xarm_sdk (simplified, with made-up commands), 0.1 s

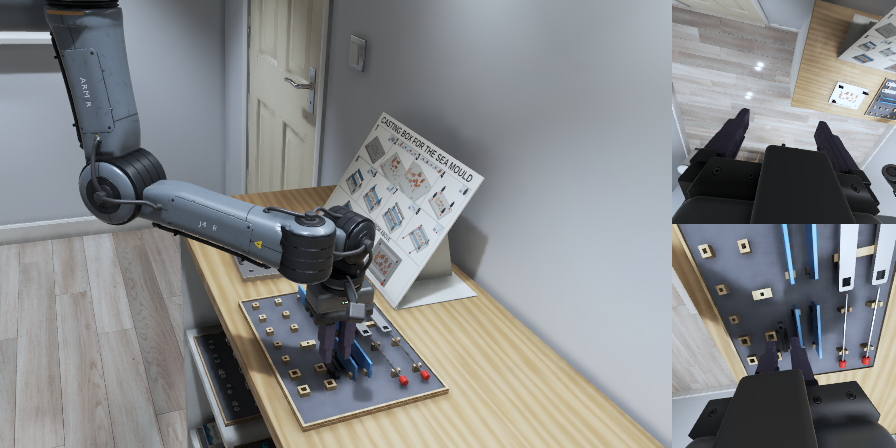R 354 -446 52, 0 0 -100, 100 -1 0, 22. L 440 374 555, 0 0 -100, 0 -100 0, 94. Base. Camera -6 -1152 665, 39 81 -44, 91 -40 8
right.set_servo_cartesian([354.4, -446.5, 52.4, -180.0, 0.0, 89.6])
right.set_gripper_position(195)
left.set_servo_cartesian([440.3, 374.1, 554.8, -180.0, 0.0, 0.0])
left.set_gripper_position(850)
base.move(0.0, 0.0, 0.0)

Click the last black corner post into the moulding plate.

right.set_servo_cartesian([354.5, -447.0, 39.3, -179.9, 0.3, 89.3])
left.set_servo_cartesian([440.2, 373.9, 554.4, -180.0, 0.0, 0.0])
